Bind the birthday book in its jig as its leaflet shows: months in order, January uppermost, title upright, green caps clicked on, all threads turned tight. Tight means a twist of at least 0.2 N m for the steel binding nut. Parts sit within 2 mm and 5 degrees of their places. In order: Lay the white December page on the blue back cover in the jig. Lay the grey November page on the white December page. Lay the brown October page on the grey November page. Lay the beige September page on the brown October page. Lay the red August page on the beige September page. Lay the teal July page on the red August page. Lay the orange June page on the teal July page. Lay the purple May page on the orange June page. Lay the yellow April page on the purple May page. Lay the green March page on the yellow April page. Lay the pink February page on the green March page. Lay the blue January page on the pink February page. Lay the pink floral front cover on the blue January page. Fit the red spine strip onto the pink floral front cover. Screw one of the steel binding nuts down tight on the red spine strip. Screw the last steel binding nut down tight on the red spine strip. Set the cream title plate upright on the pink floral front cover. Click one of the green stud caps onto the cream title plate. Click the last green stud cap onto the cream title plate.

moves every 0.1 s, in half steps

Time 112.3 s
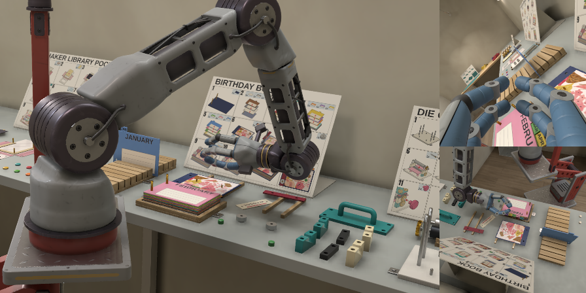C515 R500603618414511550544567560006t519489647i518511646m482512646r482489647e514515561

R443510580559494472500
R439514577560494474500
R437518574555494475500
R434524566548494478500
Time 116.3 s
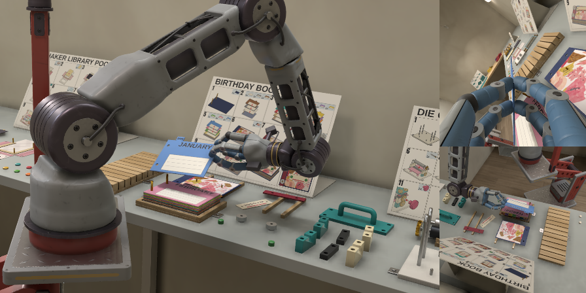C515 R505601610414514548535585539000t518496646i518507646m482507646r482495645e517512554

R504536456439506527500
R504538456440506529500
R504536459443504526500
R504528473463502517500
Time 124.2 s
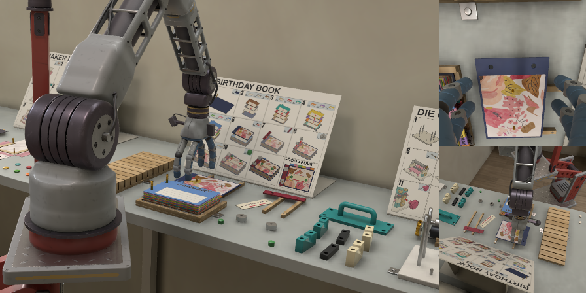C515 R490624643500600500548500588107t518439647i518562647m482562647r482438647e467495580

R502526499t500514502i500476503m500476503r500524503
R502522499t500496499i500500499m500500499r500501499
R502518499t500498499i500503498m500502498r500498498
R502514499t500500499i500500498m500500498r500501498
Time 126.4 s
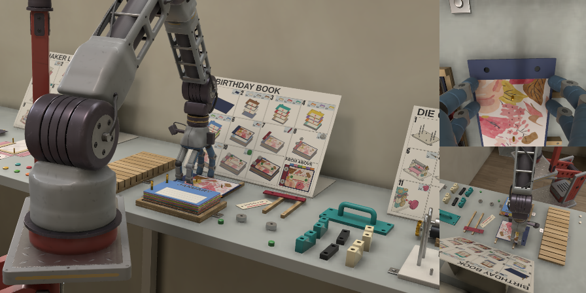C515 R491629642500600500548500588092t518447647i518555646m482555646r482445646e468498582

R498466494
R497432485
R490422461
R483432432
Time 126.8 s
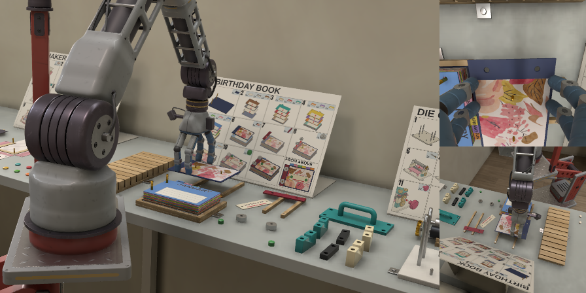C515 R489616636500600500548500588092t518447647i518555646m482555646r482445646e466490575

R477456405
R471480389500502500500
R470498380
R468500377
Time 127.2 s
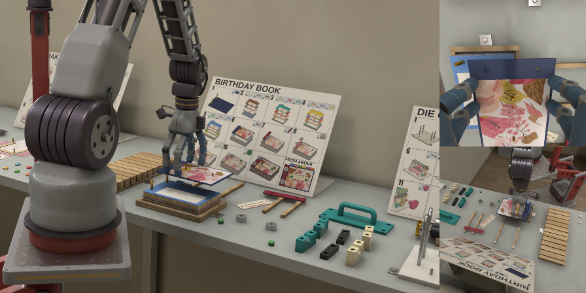C515 R483613612500600501549499587092t518447647i518555646m482555646r482445646e461477560

R477500409
R489498459
R499500491
R500500500
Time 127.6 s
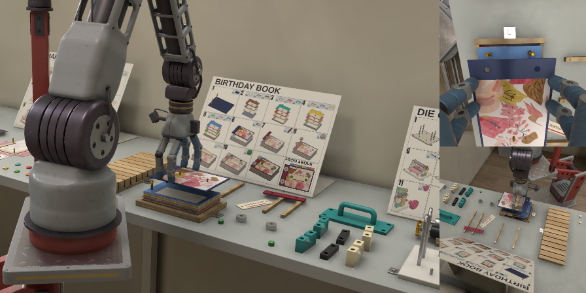C515 R481612604500600501549499587092t518447647i518555646m482555647r482445646e460473553

hold
hold
R486506505
R474512508
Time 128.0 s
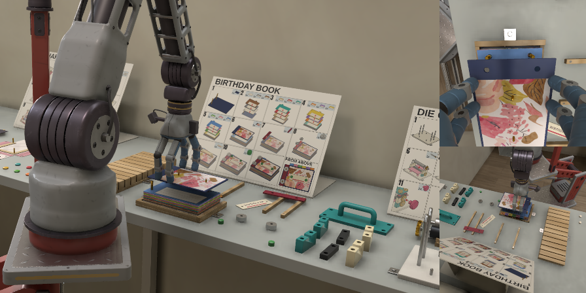C515 R479613604500600500549500587092t518447647i518555646m482555647r482445646e459473554

R476514507
R486512505
R495512503
R500512500
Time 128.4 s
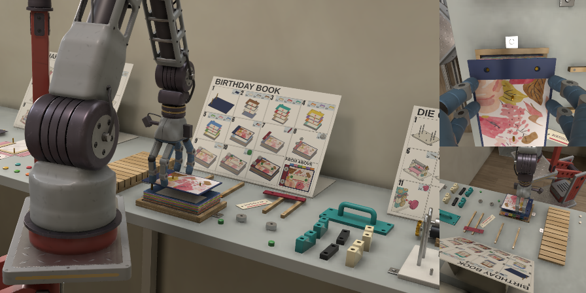C515 R476616605500600500549500587092t518447647i518555646m482555646r482445646e458474557

R500514500
R500516500
R500520500
R500520500
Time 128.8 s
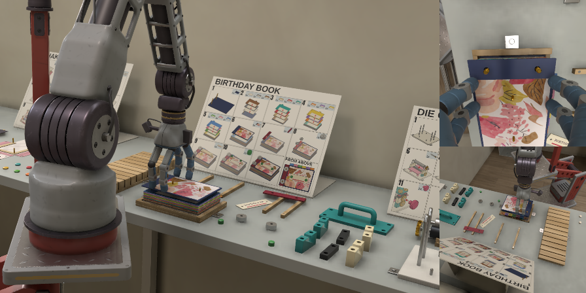C515 R476619605500600500549500587092t518447647i518555646m482555647r482445646e459476559

R500516500
R500512500
hold
hold
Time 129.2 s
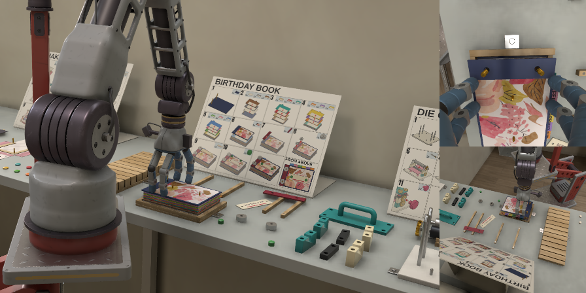C515 R476622605500600500549500587092t518447647i518555646m482555646r482445646e460478561

hold
R501500502
R503500501500498500500
hold
R500500500
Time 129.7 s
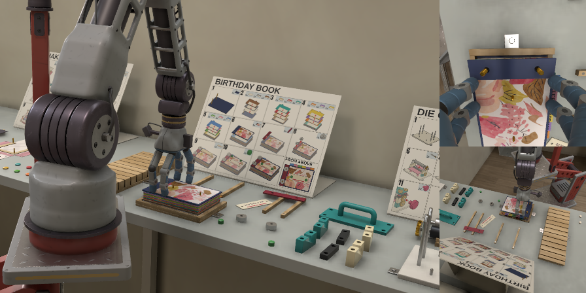C515 R477622605500600500548500588092t518447647i518555646m482555647r482445646e460478562

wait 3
Rt500519500i500471499m500471499r500531499
Rt500501500i500500499m500500499r500500499
Rt500499500i500501500m500501500r500499500
hold
Rt500498500i500502500m500502500r500498500
Rt500498500m500502500r500498500
Rt500494500i500505500m500505500r500495500
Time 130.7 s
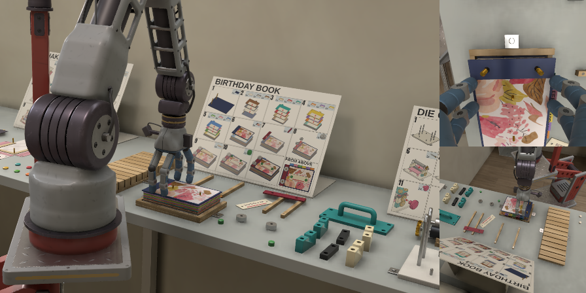C515 R477622605500600500548500588096t518445647i518557646m482557646r482443646e460478562

Rt500489499i500507500m500508500r500492500
Rt500489499m500505500
Rt500492499i500502500m500502500r500497500
Rt500501500m500499500
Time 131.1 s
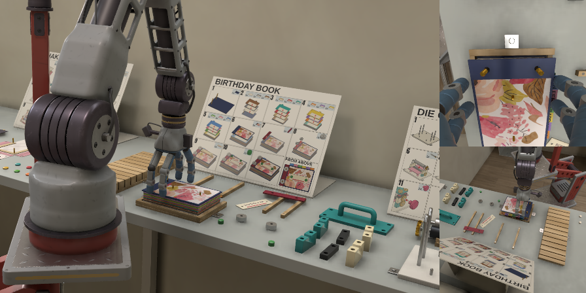C515 R477622605500600500548500588113t518434646i518563646m482562646r482436646e460478562

Ri500499500r500502500
R500496500t500504500
R500490500t500502500
R500476500
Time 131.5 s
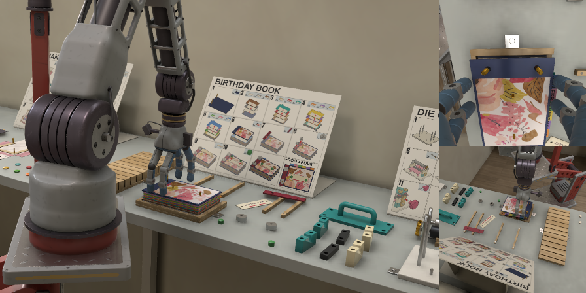C515 R477620605500600500548500588108t518438646i518562646m482562646r482438646e460477561

R500460500
R500462500
R501480502
hold
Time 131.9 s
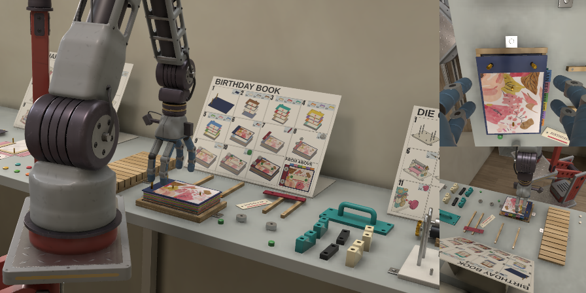C515 R477614605500600500548500588108t518438646i518562646m482562646r482438646e458474556

R500500500
hold
R525500505t500503500i500496500m500496500r500505500
R572502517t500507500i500492500m500493500r500508500
R604504526500498500500t500509500i500489500m500490500r500511500
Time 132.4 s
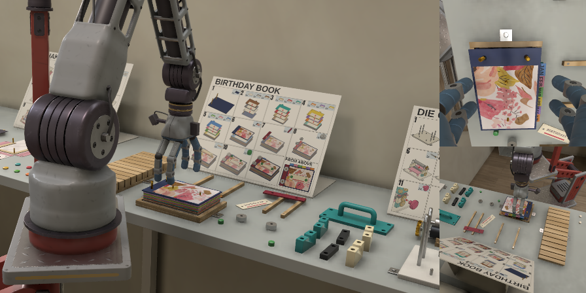C515 R480614606500600500548500588105t518440646i518560646m482560646r482440646e462475557

R616504528500496500500t500510500i500488500m500489500r500511500
R616502528t500508501i500488500m500488500r500511500
R616502528499498498500t500506500i500489495m500488495r500512495
R614502527499496498500t500505500i500489490m500488490r500512490
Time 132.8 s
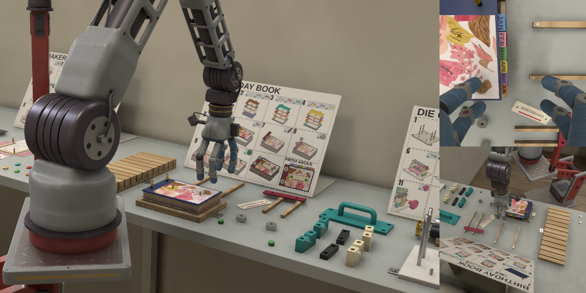C515 R508615613499600500546500589076t518452647i518544645m482544646r482455645e475482561

R614504527t500506498i500489487m500489487r500512487
R614504527502498499500t500507495i500490489m500490489r500510489
R613504528502496499500t500508491i500490493m500490493r500510493
R607506527t500509488i500496497m500496497r500503497
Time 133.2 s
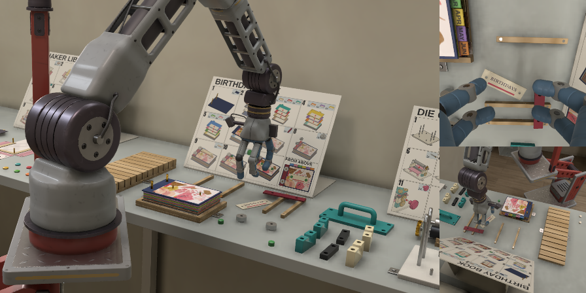C515 R532616619499600500544500590054t518460642i518530632m482530632r482470632e488491564

R595514523501498497500t500510489i500497499m500498499r500502499
R576524519t500510493i500497500m500497500r500503500
R555536514t500508497
R534532508t500499504i500496499m500495499r500504499
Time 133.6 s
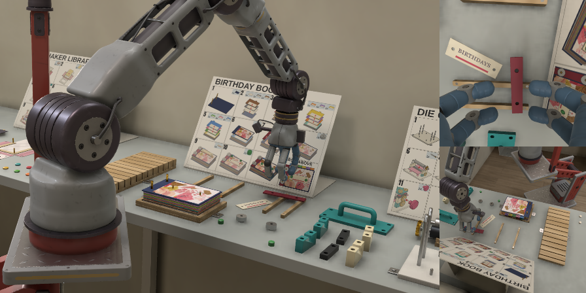C515 R549620623500600500543500590038t518472631i518526631m482527631r482474631e497502568

R515518504t500503501i500486494m500486494r500514494
Rt500496499i500499500m500499500r500501500
R500500500500498500500t500501497r500498501
Rt500503497i500504502m500504502r500496502
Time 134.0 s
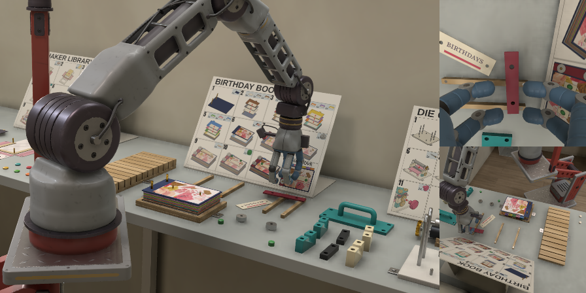C515 R551623623500600500543500590035t518471631i518521630m482522630r482479629e499504568

R500500500500500500500t500504499i500504501m500503501r500496501
R499512498
R499532498
R499544498m500501500
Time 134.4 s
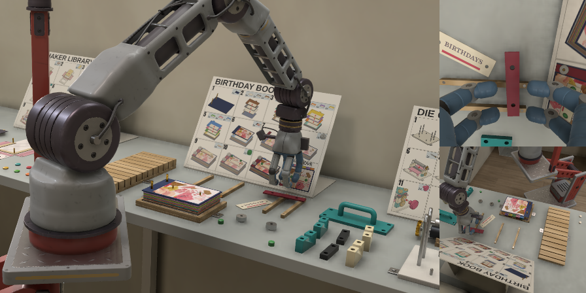C515 R551626623500600500543500590034t518475630i518525630m482524631r482475630e500506569

R500542500m500501500
R500534500
R500526500
R500516500
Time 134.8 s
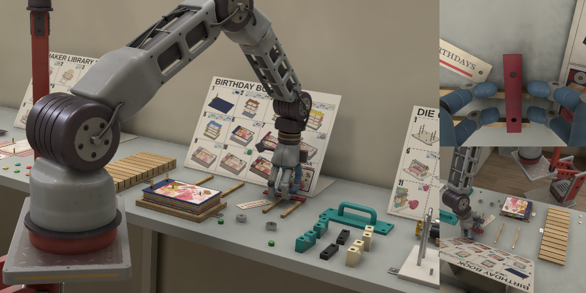C515 R551633623500600500543500590034t518475630i518525630m482525631r482475630e501510571

hold
hold
hold
Rt500504500i500497500m500497500r500503500
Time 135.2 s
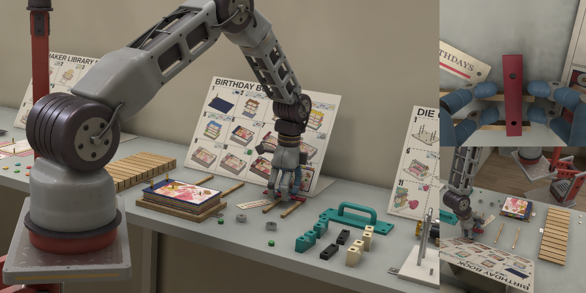C515 R551634623500600500543500590034t518475630i518525630m482525631r482475630e502510571

Rt500507500i500493500m500493500r500507500
Rt500510500i500490500m500490500r500510500
Rt500501500i500497499m500496499r500503499
Rt500506497i500488494m500488494r500512494
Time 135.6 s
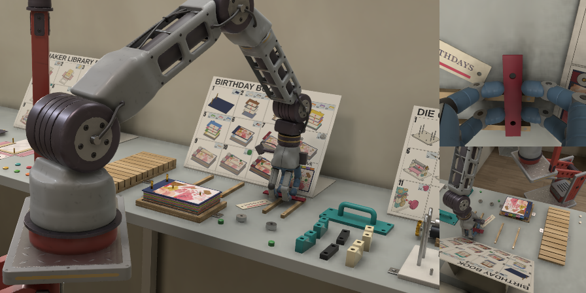C515 R551634623500600500543500590020t518482630i518518630m482518630r482482630e502510571

Rt500498499i500496498m500496498r500504498
Rt500505497i500488495m500487495r500513495
Rm500488495r500512495
R500498500i500489495r500513494
R500494500i500488494m500487493r500514493
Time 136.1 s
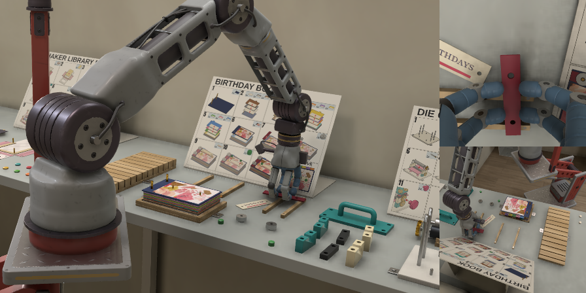C515 R551634623500600500543500590017t518482630i518515629m482515630r482483630e501510571

R494468499500498500500t500506496r500515492
R481428496500494500500i500487493m500486492r500516491
R459412494500482500500t500507496r500517491
R432428488500466500500t500508495i500486492m500485491r500518490
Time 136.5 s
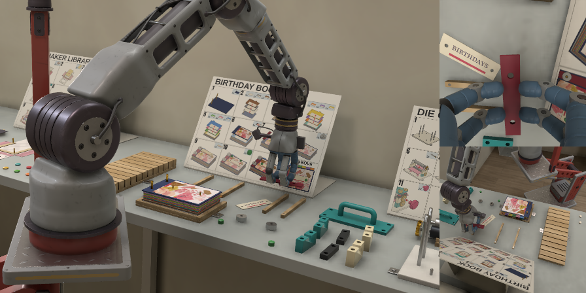C515 R548624623500600500539500592017t518482630i518515629m482515630r482483630e496501568

R407458483500448500500i500485492m500484491
R386480481500434500500t500509495i500484491m500483490r500519489
R377496479498428501500r500520489
R375498479498426501500t500510494i500483490m500482489r500521488
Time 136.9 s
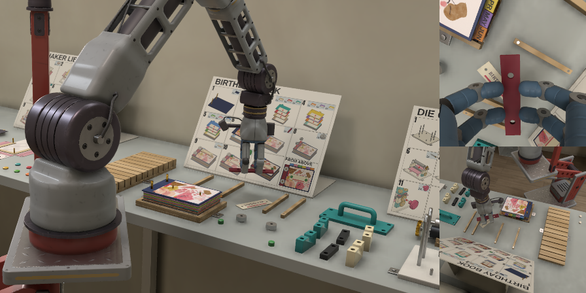C515 R524616618500600500493500600017t518482630i518515629m482515630r482483630e483488564

R375500479498426501500i500482489m500481488r500521487
R375500479500426500500t500511493r500522486
R375500479500426500500i500481488m500480487
R375500479498426501500r500523485
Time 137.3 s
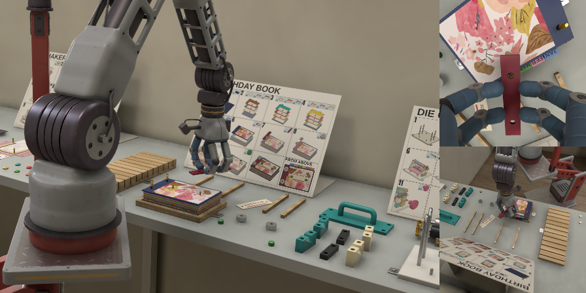C515 R497616614501600500442500581017t518482630i518515629m482515630r482483630e469480561

R380504480498432501500
R396510481500444500500
R426510487501462502500
R465506495499482503500
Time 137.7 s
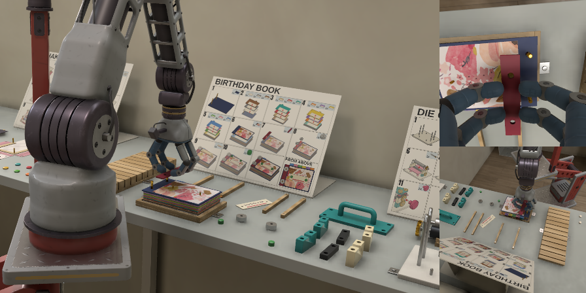C515 R477617610501600500415501553017t518482630i518515629m482515630r482483630e458477561

R492502498
hold
hold
R487504499
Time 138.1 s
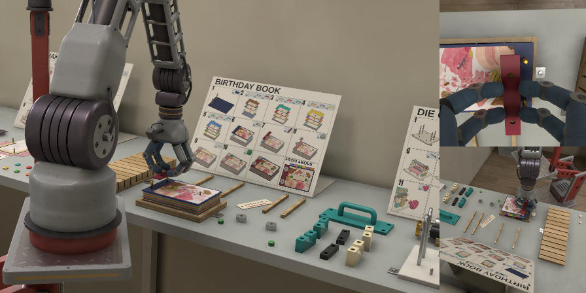C515 R474618610500600500413500549017t518482630i518515629m482515630r482483630e458477561

R472506497500502500500
R470508499
R480508499
R490510500
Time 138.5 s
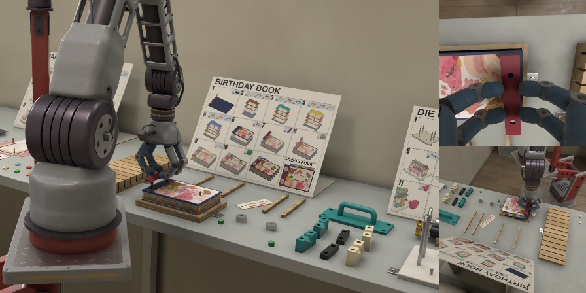C515 R469619609500600500413500550017t518482630i518515629m482515630r482483630e455477562

R494510499
R497514499
R500514500
R500518500
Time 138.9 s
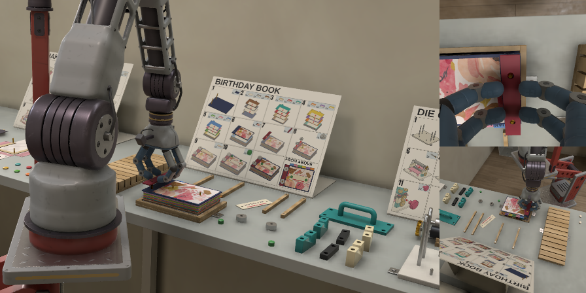C515 R468622609500600500413500550017t518482630i518515629m482515630r482483630e456478564

R500518500
R500516500
R502512499
hold
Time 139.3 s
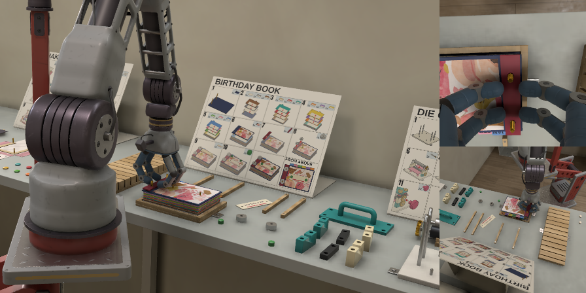C515 R469625609500600500413500550017t518482630i518515629m482515630r482483630e456480566

R500502500
hold
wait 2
Rt500508496i500486493m500485492r500517490
Rt500502499i500496498m500495498r500506498
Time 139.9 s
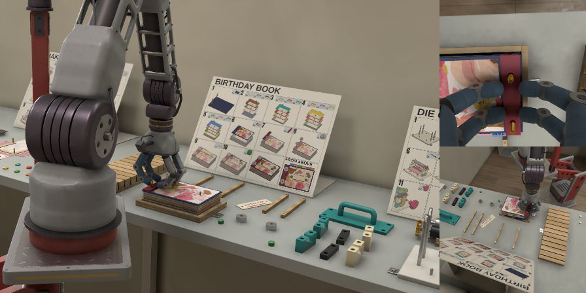C515 R469626609500600500413500550017t518483630i518515629m482515630r482483630e456480566

Rt500499500i500501500m500501500r500500501
Rr500499500
Rt500498500
Rt500498500i500502500m500502500r500498500
Rt500496500i500505500m500505500r500496500
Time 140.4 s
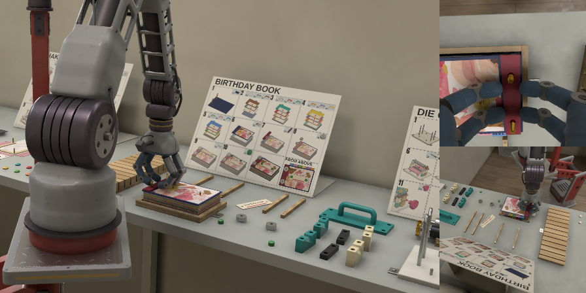C515 R469626609500600500413500550019t518481630i518516629m482516630r482482630e456480566

Rt500497501i500505501m500505501
Ri500504501m500504501
Ri500503501
R500498500
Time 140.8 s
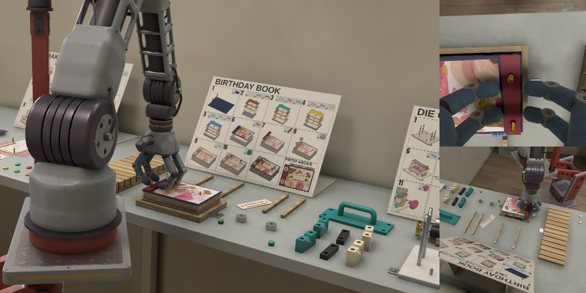C515 R469626609500600500413500550028t518478631i518521630m482521631r482479630e456480566

R500492500m500501500
R500484500
R500472500
R509462496
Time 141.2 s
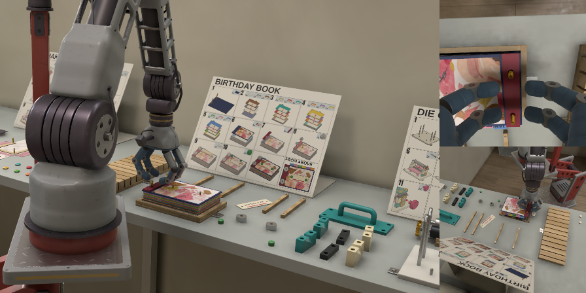C515 R469621609500600500413500550028t518478631i518522630m482522631r482478630e456478564

R546462479500498500500
R582470461500496500500
R602484451500496500500
R607494447499494498500
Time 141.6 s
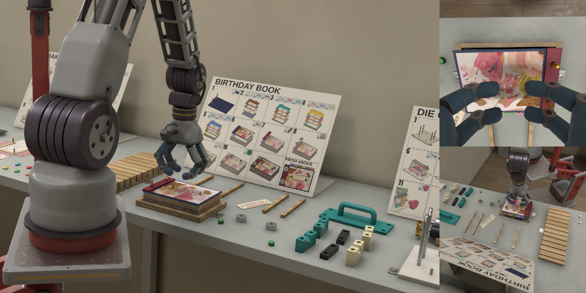C515 R486616601499600501412499548028t518478631i518522630m482522631r482478630e462475555

R608500446499494498500
R607502447499494498500
R602506451499494498500
R592510455
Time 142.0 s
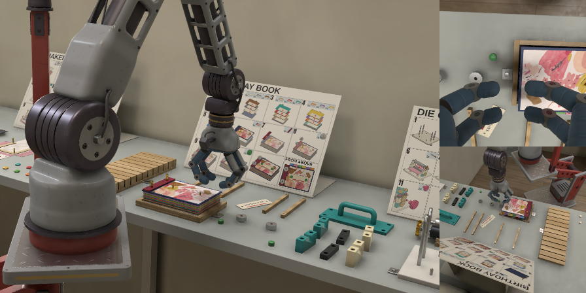C515 R507617590499600500410499544028t518478631i518522630m482522631r482478630e474475550

R578518462499496498500
R562528470
R545538477499498498500
R532540483
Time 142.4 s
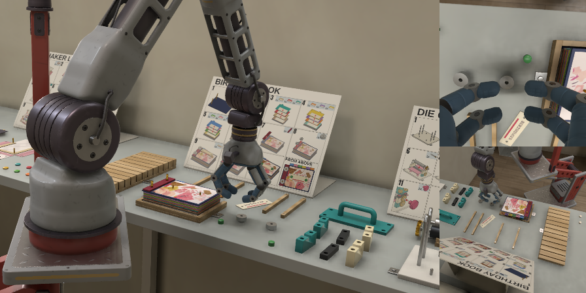C515 R520623584500600500409500542028t518478631i518522630m482522631r482478630e484480549

R516526492
hold
hold
hold
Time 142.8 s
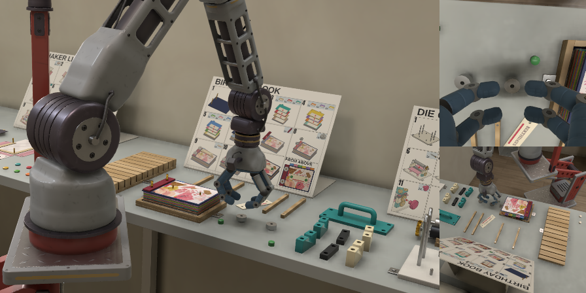C515 R521625583500600500409500542028t518478631i518522630m482522631r482478630e486482550

R500512500500466500500t500501500m500499500
R500526500500432500500i500499500r500501500
R501534497500418500500
R498532497500422500500
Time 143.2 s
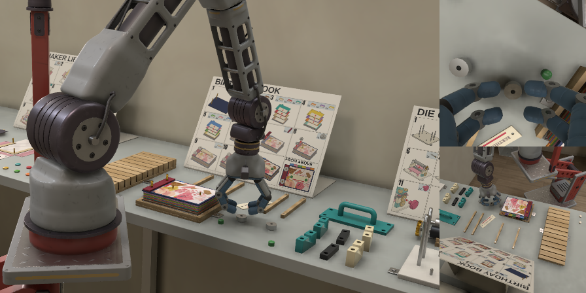C515 R521630583500600500400500497027t518479631i518521630m482521631r482479630e489484553

R499530498500432500500
R499526498500448500500
R499524498502470499500
R499520498
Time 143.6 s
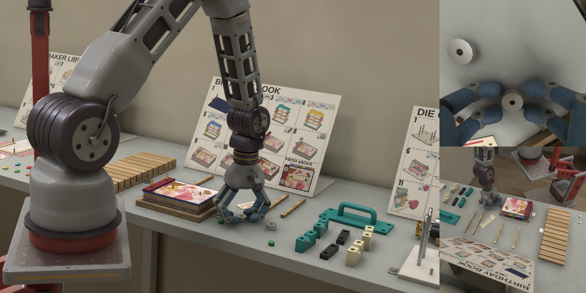C515 R521635583500600500406500466027t518479631i518521630m482521631r482479630e492488555

R500512500500498500500
hold
Ri500500501
hold
Rt500501501i500499501m500499501r500501501
Rt500504500i500496500m500495500r500504500
Rt500505500r500505500
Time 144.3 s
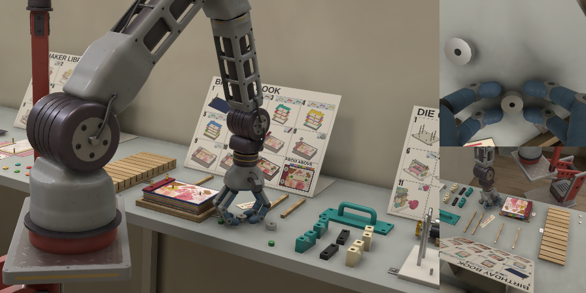C515 R521636583500600500406500465024t518480630i518520630m482520630r482480631e492488556

Ri500495500m500495500r500505500
Rt500503500i500496500m500496500r500505500
Ri500496501m500496501r500504501
Rt500502501i500496501m500496501r500504501
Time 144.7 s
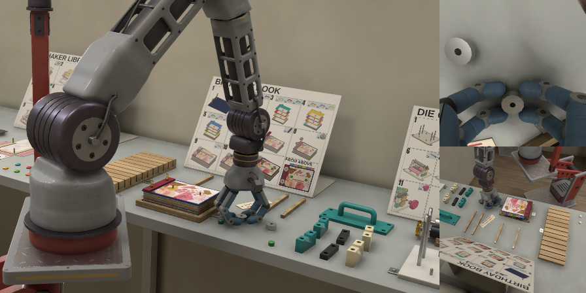C515 R521636583500600500406500465014t518485630i518515630m482514630r482486630e492488556

Rt500503501i500496501m500496501r500505501
Rt500504500i500495500m500495500r500505500
Rt500504500i500495500m500495500r500505500
Rt500504500i500495500m500495500r500505500
